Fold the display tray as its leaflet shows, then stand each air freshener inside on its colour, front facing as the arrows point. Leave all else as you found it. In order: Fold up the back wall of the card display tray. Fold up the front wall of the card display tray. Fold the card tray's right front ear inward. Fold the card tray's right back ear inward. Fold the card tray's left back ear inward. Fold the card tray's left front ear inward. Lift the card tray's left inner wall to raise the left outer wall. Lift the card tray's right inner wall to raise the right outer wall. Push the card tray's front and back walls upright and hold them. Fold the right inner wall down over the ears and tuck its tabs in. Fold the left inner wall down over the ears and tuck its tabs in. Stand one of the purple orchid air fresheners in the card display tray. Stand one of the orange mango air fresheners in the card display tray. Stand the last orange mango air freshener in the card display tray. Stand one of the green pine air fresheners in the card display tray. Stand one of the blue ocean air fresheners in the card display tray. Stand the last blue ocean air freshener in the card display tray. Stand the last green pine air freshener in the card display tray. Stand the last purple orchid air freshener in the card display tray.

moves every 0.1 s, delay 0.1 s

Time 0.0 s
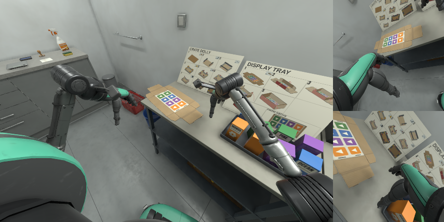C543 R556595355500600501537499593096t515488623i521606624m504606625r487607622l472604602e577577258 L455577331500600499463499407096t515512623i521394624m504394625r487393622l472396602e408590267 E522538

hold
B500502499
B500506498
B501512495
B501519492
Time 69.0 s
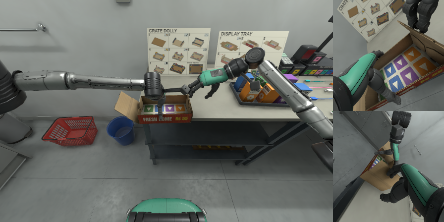C547 R533579345485597521401485497061t515509625i523584625m506584625r490540566l479539559e602561271 L494596343500600500498500400096t515526615i520376612m504378615r487379612l472386595e415527289 E500538

R479513499504500487500i500499500m500499500 Lt500501499i500499499m500499499r500499499l500499499
R483517500502500489500t500506500i500498500m500496499r500500499l500500499 Lt500502499i500499499m500499498r500498499l500498498
R487519500501500490500t501513499i500494500m500493499r500500497l500500498 Li500499499m500498498r500498498l500497497
R490520500501500491500t501523497i499490499m500488498l501500497 Lt500503497i500499498m500498497r500497498l500496496
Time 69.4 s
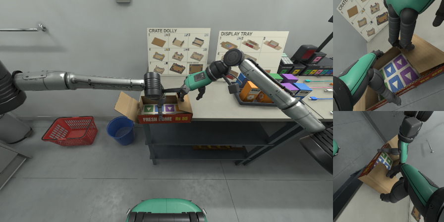C547 R526584345502597526400503497053t515512625i523578625m506582625r490540565l478539559e598560275 L494596343500600499498499400096t516528614i520373610m504376614r487377611l472386595e415527289 E500538

R494521500501500493500t501521496i499490498m500488498r500500497l501501497 Lt500508492i500497496m500493494r500493494l498491490
R499522500500500494500t499494501i501505501m500500501r500500502l500500502 Lt499507491m500495495l498492492
R502523500t500494501i501503501m500503501r500500503 Lt500504494i501498498m500496497l498494494
R504527501499500498500t501490502i501505501m500503501r500500502l500500502 Lt500502496r500498498l499496496
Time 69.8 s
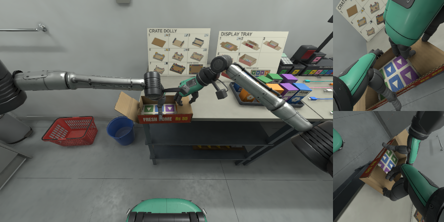C547 R524590346512595528401513497035t513524623i523573625m506574625r490540564l479539558e596562277 L493596343500600498498498400096t514536606i520370606m504370608r487370606l471379588e415527290 E500538

R506524503t502501500i500499500m500499500r500500501l501500501 Lt501500501i500501501m500501500r500502502l500499499
R508516502t501507499i500496499m500496499r500500499l501500499 Lt501494505i500504503m500502501
R507512500r500501498l500500498 Lt501488509i499507505m500504502r500505505l501502503
Rm500497500r500500497 L500501500t501483511i499510506m500505502
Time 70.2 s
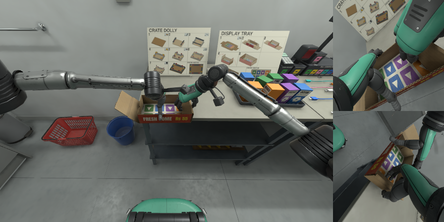C547 R526599345512596527401514497035t516523624i523573625m506573624r490540565l479539559e597564274 L494596343500600498498498400096t514535607i521371607m504371609r487372607l470377586e415527289 E500538

Rt499496501i500500501m500501501r500500502l500500502 Lr500503502
Rr500500502l500500502 Lt501489507i500507504m500502501r500502501l500501501
Ri501501501r500500502 Lt501494504i500504503m500500501r500502501
Rt500502500m500498500r500500501 Lt500499501i500502502m500499501
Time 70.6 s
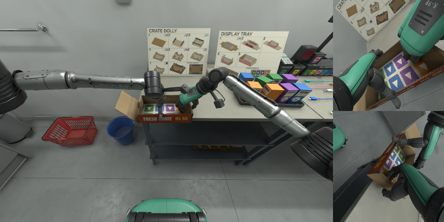C547 R527600345512596527401514497037t515521624i523573626m506573625r490540566l478539559e597564274 L494596343500600498498498400096t515530611i521374609m504374610r487375610l471380589e415527289 E500538

Rt500505500m500496500 Lt500501499i500501501m500499500
Rm500496500 Lt500501499
Rt500504500m500499500 Lt500498501i500503502m500501500l501501502
Rt500504500m500501500 Lm500501501
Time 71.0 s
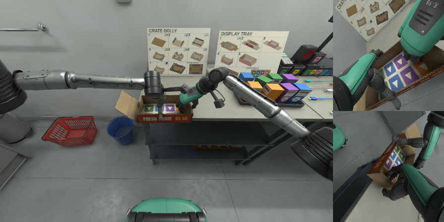C547 R527600345512596527401514497032t515526624i524574626m506571625r490540566l478539559e597564274 L494596343500600498498498400096t514533609i521373609m504373610r487375610l471380589e415527289 E500538

Ri499500500 Lt500496503
Rt500503500
Rt500503500 Lt500497502
Rt500504500 Lt500499501i500502502
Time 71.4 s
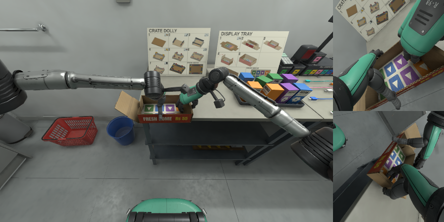C547 R527600345512596527401514497029t515530625i523575626m506572625r490540566l478539559e597564274 L494596343500600498498498400096t514532610i521373609m504374611r487375610l472383592e415527289 E500538

Rt500504499i500495499m500497499 Lt500500499
Rt501515495i499490498m500491497r500500497l501500498 Lt500501499i500501501m500499500
Rt502525490i499484496m499487495
R500500500t503526489m499488496r500500497l501500497
Rt503526489i499489497r500500497
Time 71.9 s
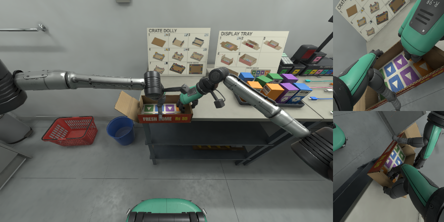C547 R527600345513596527401514497018t516533623i523567624m506565623r490541564l479539557e597564274 L493596343500600498498498400096t514534608i521373609m504373611r487376610l472383592e415527289 E500538

Ri499491498m500492498r500500497l501500498
R500499500500500502500t502526489l500500498 Li501500500
R501499500500500505500r500500497l500500498
R502499500499500507500t502524490l500500498
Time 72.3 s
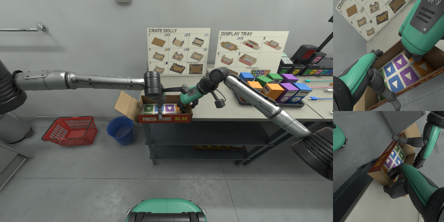C547 R527600345510596527401512497014t516536623i523565624m506564623r490541560l479539555e598564273 L493596343500600498498498400096t514534608i521372609m504373611r487376610l472383592e415527289 E500538

R503498500499500509500t502523490r500501497l500501498 Lt501498501i500501500
R503498500499500510500t502525490i499489498m499490497l500501498
R503498500500501510500i499489497r500501498 Lt502498502
Ri499488497m500489496l500501499 Lt502495504i499501501m500501500
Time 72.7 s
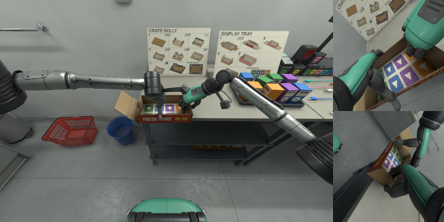C547 R528600345498597526400499496011t516538623i523564625m506563624r490543557l479540552e600566270 L494596343500600498498498400096t514534608i521373609m504373611r487376610l472383592e415527289 E500538

Rt502524489l500501499 Lt502493505i499502502
R500499500500500501500 Lt501495503
Rt502524489i498491497 Lt501497502
Lt500499501i500501501
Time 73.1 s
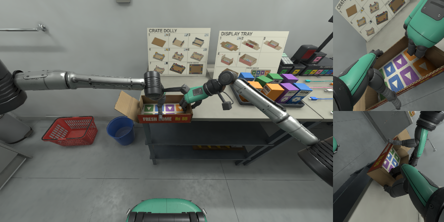C547 R528599345496596526400497497009t516538623i523562624m507562624r490543557l478541551e600566269 L494596343500600498498498400096t515532610i521372609m504374611r487376610l472383592e415527289 E500538

Lm500499500
R499500500499501499500t501515494i500495498m499495498 Lt501500500i500501500
R498500499500502493500t500503499i500499500m500499500e499493506
R496500499500502489500t500499500i500501500m500501500 Lt501500500
R495501499500501488500t500499500i500502500m500502500
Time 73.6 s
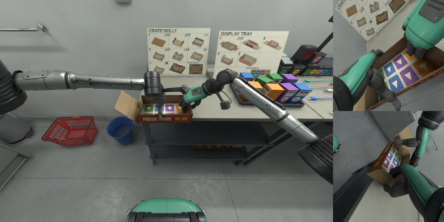C547 R528599345505596526400506498012t516536624i523563625m507562624r490543556l478541551e600564271 L493596343500600498498498400096t515534609i521373609m504373611r487376610l472383592e415527289 E500538

R495502499500500491500t500499500i500502500m500502500
Rt500499499i500503500m500503500
R498501500t500491499i500508500m500508500r500499502l500499501 Lt500499501
R499501500t500487500i500512501m500511501r500497503l500499503
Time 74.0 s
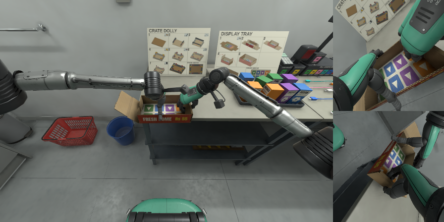C547 R527600345513596526401514499022t515531624i523568625m507567624r490543557l478541551e598563274 L493596343500600498498498400096t515534609i521373609m504373611r487376610l472383592e415527289 E500538

Rt500497501i501503501m500497501r500498509l501498508
Rt500498501i501502501m500497501 Lt500499500
Rt500503500i500499500m499500500
R501500500t500506498i499498499m499500498r500500501l500500501
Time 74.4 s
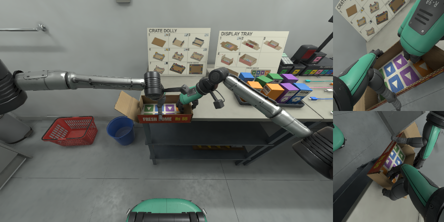C547 R527600345513596527401514498032t515525624i524574626m507570626r490541565l479539559e598564274 L494596343500600498498498400096t514534608i521373609m504373611r487376610l472383592e415527289 E500538

Rt500509498i499495499m500497498r500500499l500500499
Rt500507499m500496499r500500498l500500498
Lt500497502
Rt500505499m500498500r500500498l500501498
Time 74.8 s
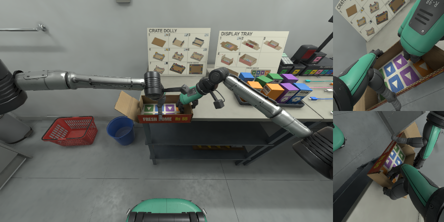C547 R527600345513596527401514498025t515530623i523571625m506569624r490541563l479539557e598563274 L494596343500600498498498400096t514535608i521373609m504373611r487376610l472383592e415527289 E500538

Rt501506499i500497500m500497500
Rt501508498i500496499m500496499r500500498
R501500500t501509498i500495499m500495499l501500499
R502500500500500502500t501510497i500495499
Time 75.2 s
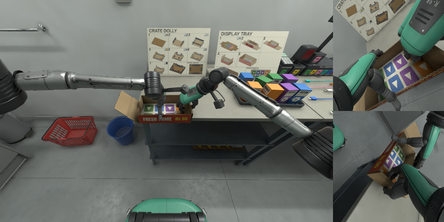C547 R527600345513596527401514499020t515532623i523568625m506566624r490541561l479540556e598563273 L494596343500600498498498400096t514534608i521373609m504373611r487376610l472383592e415527289 E500538

R502500500499500505500t501511497m500496499r500500499l500500499 Lt501497502
R503499500499500508500t501512497i500496500m500496499
R504499500500500509500t501513496i500496499m500495498r500500499l500500499
R503499500500500510500t501514496i499495499m500494498
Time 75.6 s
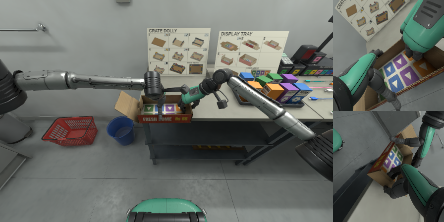C547 R528600345504596526400505498014t516536623i524565625m506564624r490542560l478540555e600565271 L494596343500600498498498400096t514534609i521373609m504373611r487376610l472383592e415527289 E500538

R502499500500501509500t501514495i499494498m499493497r500500499l500501499
Rt501515495i499494499m499493498l500501499
R501500500500500502500t502517494i500494499m499492498r500500499
Rt502518493i499493498m500491497l500500499
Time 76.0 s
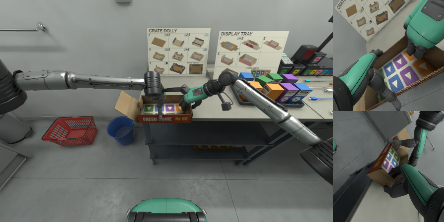C547 R528599345497596526400497498012t515536623i523564625m506563624r490542559l478541554e601566269 L494596343500600498498498400096t515534609i521372609m504373611r487376610l472383592e415527289 E500538

Rt502519493i499492498m500490497r500500499
Rt502520492i499492498m500490496r500500499
Rt502522491i499491498m499489496r500500498l501500499
Rt502523490i499491497m499489495
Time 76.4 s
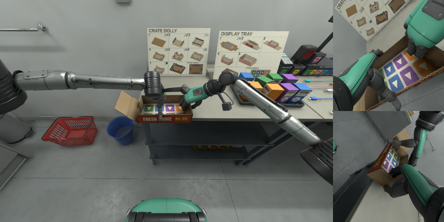C547 R528599345496596526400497498010t516537623i523562625m506562624r490542558l478541553e601566269 L494596343500600498498498400096t515534609i521372609m504373611r487376610l472383592e415527289 E500538

Rt502524490i499490497m499488495r500501499l500501499
Rt503525489m500488495l500501499
Rt503526488r499500499
hold
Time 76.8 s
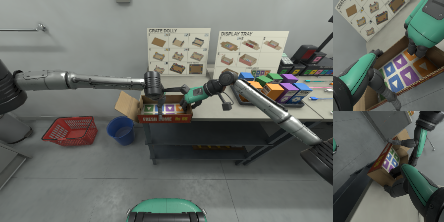C547 R528599345497596526400497498006t515538623i523559624m506559624r490544557l478542552e601566269 L494596343500600498498498400096t515534609i521372609m504373611r487376610l472383592e415527289 E500538

hold
hold
Rr500500499
R499500500499501498500t501515495i499497499m499495498
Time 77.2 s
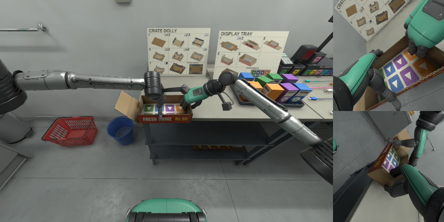C547 R528599345497596526400497498005t516539623i523559624m506558624r489544557l478542551e601566269 L494596343500600498498498400096t515534609i521372609m504373611r487376610l472383592e415527289 E500538

R497501500500501494500t500501500i500499500m500499500r500499500
R496502500500500490500t500499500i500501500m500501500r500500501
R495503500500500489500t500498500i500502500m500502500
R495503500500500490500t500499499i500503500m500503500
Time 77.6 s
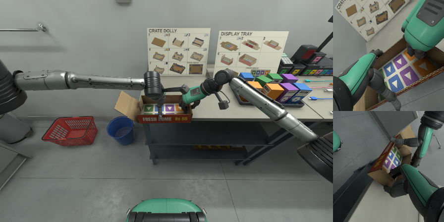C547 R528600345509596526400509499009t515535624i523559624m506559624r490543557l478542551e599564272 L493596343500600498498498400096t514534609i521372609m504373611r487376610l472383592e415527289 E500538

Rt500499499i500504500m500504500 L500501500
Rt500491500i501509501m500508501r500498502l500499501
Rt500490500m500508501r500499503l500500503
Rt500497501i501499501m500497501r500497508l501497508
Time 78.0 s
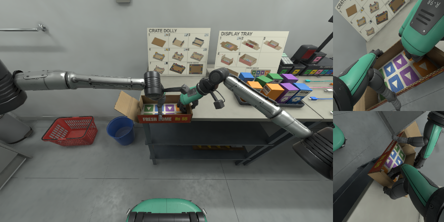C547 R527600345513596526401514499025t515527624i524568625m506567625r490542559l478541553e598564273 L493596343500600498498498400096t514534609i521373609m504373611r487376610l472383592e415527289 E500538

Rt500499501i500497501m500496501l501498507
Rt500500501i500496500
Ri500495500m500495500
Ri500495500m500494500
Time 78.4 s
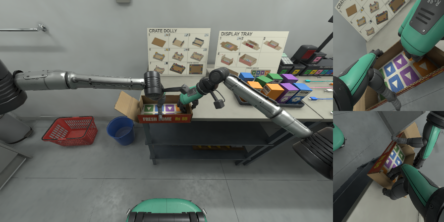C547 R527600345513595527401514499022t515526625i524563625m506562626r490540564l479539559e598564273 L493596343500600497498497400096t515534609i521372609m504373611r487376610l472383592e415527289 E500538

Ri500495500m500494500
Ri500495500m500494500
Ri500495500m500494500
Ri500495500m500494500
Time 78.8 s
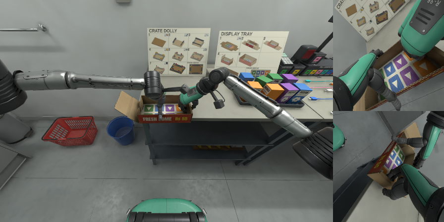C547 R527600345513595527401514499015t515526625i524557626m506555626r490540564l479539559e598564273 L494596343500600497498497400096t515534609i521372609m504373611r487376610l472383592e415527289 E500538

Ri500494500m500499499
Rt500505499i499499499m500497498
Rt501514497i498496498m499494497r500500499l500500499
Rt502524493i497491496m499489495r500500497l501500497
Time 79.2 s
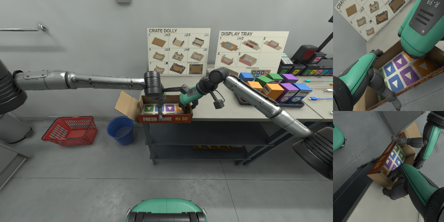C547 R527600345513596527401514499008t515530624i523554625m506552625r490540565l479539559e598564273 L494596343500600498498498400096t515534609i521372609m504373611r488376610l472383592e415527289 E500538

Rt503528489i497487494m499486492
Rr500500497
Rt503528489i498488495m499485492r500500497l501500497 Lt499498501
hold
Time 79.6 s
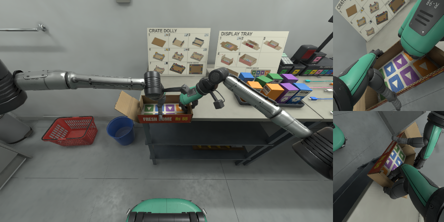C547 R527600345513596526401514498004t514532624i522552624m504551625r490541562l479539556e598564274 L494596343500600498498498400096t515534609i521372609m504373611r488376610l472383592e415527289 E500538

Rr500501497
Rr500501497l500500498 Lt500497502
Lt500496503i500501501
Lm500501500
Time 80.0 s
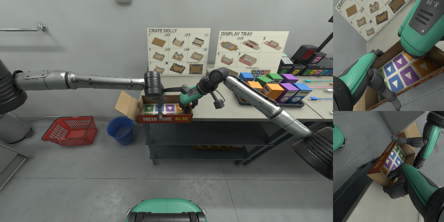C547 R527600345513596527401514499004t516532624i523552625m508551625r490542558l479539553e598564273 L494596343500600498498498400096t515533610i521372609m504374611r488376610l472383592e415527289 E500538

Rr500501498l500501498
Lt500498501
R503500500500500502500 Lt500499501m500499500
R505499500499500508500
R506498500499500509500t501516495i498493497m498491496l500501500 Lt500499501
R505498500t500501500i500499500m500499500l500500501 Lt499499500
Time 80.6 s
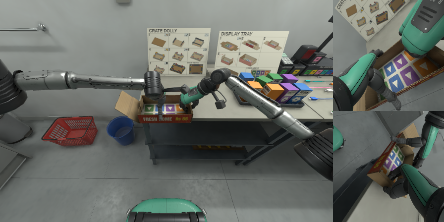C547 R527600345506596526400507498004t516533624i523552625m508551626r490542556l478540551e600565271 L494596343500600498498498400096t515533610i521372609m504373611r488376610l472383592e415527289 E500538

R503497500500500500500t500499500i500501500m500500499
R502496500500500498500t500498500m500501499l500499500 Lt499499500
R503495501500500497500t499498500i500501499m500501499
R504495501499501497500t499497500i500501499m499501499
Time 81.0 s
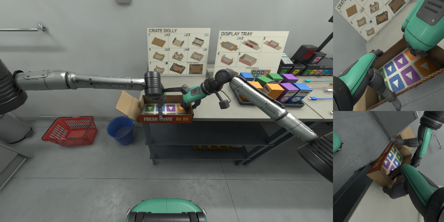C547 R528599345506596526400506498009t516531624i524555626m509555626r490542556l478540552e600564271 L494596343500600498498498400096t515534608i521372609m504373611r488376610l472383592e415527289 E500538

R504496501498501498500t499493500i501511500m500509498r500498502l501500502
R503498501496500499500t500493500i500513499m499513498r500497504l501499503 Lt499498502
R502501500496500500500t500497500i500512499m499513498r500499506l500501504 Lt499497502
R500507500t500501500i499503500m497506500r500500504l501500505
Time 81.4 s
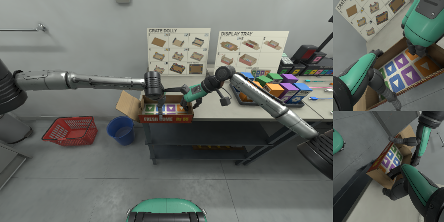C547 R530598345508597522400509499027t515524624i524567625m508566625r490540559l478539554e599563273 L494596343500600498498498400096t515534609i521373609m504373611r487376610l472383592e415527289 E500538

R500511500m498500500r500499503 Lt499499501
R500512500t500502500i499497500m499497501r500500502l501499503
R501515499i500498500r500500503
R502517499r500500505 Lt499500500
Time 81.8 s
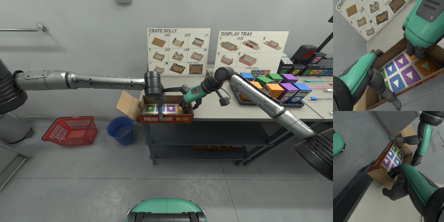C547 R530600346507597522400508499027t515526624i524567625m506568625r490540560l479539558e599564273 L494596344500600498498498400096t515533610i521373609m504373611r488375610l472383592e415527290 E500538

R502518498r500499507l500500501
Rr500500508
R503516498r500500509
Rr500500510
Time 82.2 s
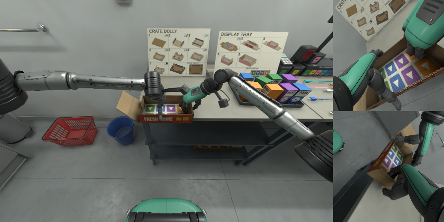C547 R529600346507597524400507499026t515527624i524567625m506567625r490540559l478539559e599565273 L494596344500600498498498400096t515534610i521372609m504373611r488375610l472383592e415527290 E500538

Rr500500511
R503511498t500496500i500504500m500504500r500501511 Lt500500499r500500499
R504500497r500501512 Lt500501499i499500500m500499499r500498498l499496496
R504487497494501500500t500495500i500505500m500505500r500501511 Lt500502498i500499499m500497497r500496497l498494493
R501475499489501503500t500495500i500506500m500505500r499503510 Lt500502498i500498498r500494495l498495494
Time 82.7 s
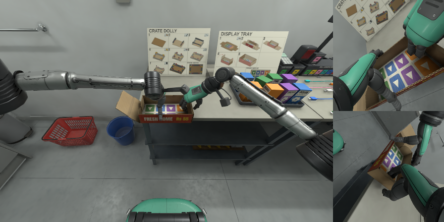C547 R531598345507598520400508499033t515523624i524571625m506571625r490540570l478539559e599563272 L494596343500600498498498400096t515535608i521372608m504372610r488373608l471380589e415527289 E500538

R495466502486501505500t500496500r500502503e489485517 Ll499496495
R490465502486501505500r500500496 Lt501501498r500498498
R481473502490500504500r500499493 L500492500
R470486503496500502500 L500474500l499497496
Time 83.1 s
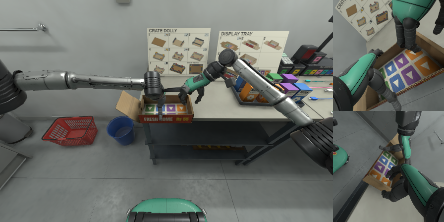C547 R526585345501600503400501500041t515519624i524575625m506575625r490541569l479539559e594558279 L494595343500600498498498400096t515537605i521370607m504370608r487369604l470378587e415527289 E500538

R462499502501500499500 L498458501
R461508501503500499500r500500499 L494452500t500499501e492477493
R469517500503500499500 L487460499501505499500
R484528500 L475473499503517497500
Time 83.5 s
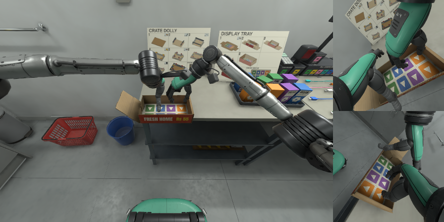C547 R512587345502600505400502499042t515519624i524575625m506575625r490540567l479539559e585559284 L491578343500600499496499400096t516536606i521370607m504370608r487369604l470377586e411519286 E500538

R495534500 L464487500505526495500
R500534500 L455495500505530494500
R500527500 L453498499505530494500
R500519500 L453498500505530494500
